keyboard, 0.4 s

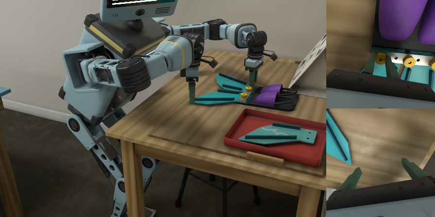R 96 582 1304, -1 100 0, -4 0 -100, 110. L 406 651 1572, 0 100 -1, -56 -1 -83, 27. Base. Camera 703, -1 44 90, 100 3 0

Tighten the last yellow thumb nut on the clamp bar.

R> x1 L> z19
